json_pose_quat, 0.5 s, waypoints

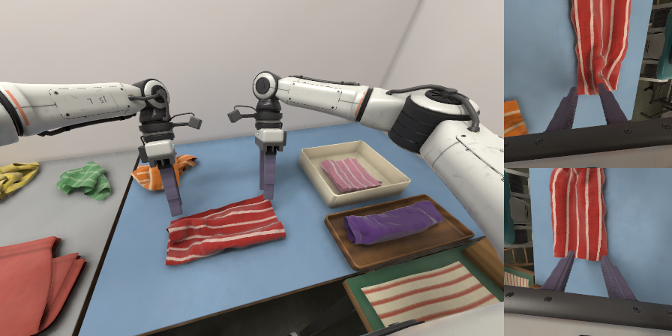R 461 -145 60, -42 12 -90, 89 -12 -43, 54. L 467 90 61, -45 1 -89, -88 -14 45, 42. Base. Head -15 42. Camera 151 -22 437, 72 -19 -67, -26 -97 0
{"right": {"position": [0.461, -0.145, 0.060], "rotation": [0.186, -0.737, -0.638, 0.123], "gripper": 0.054}, "left": {"position": [0.467, 0.090, 0.061], "rotation": [0.149, 0.735, -0.637, -0.179], "gripper": 0.042}, "base": [0.000, 0.000, 0.000], "head": [-0.263, 0.732]}

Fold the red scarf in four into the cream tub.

{"right": {"position": [0.414, -0.131, 0.076], "rotation": [0.086, -0.895, -0.430, 0.079]}, "left": {"position": [0.451, 0.086, 0.079], "rotation": [0.066, 0.890, -0.432, -0.131]}, "head": [-0.264, 0.732]}
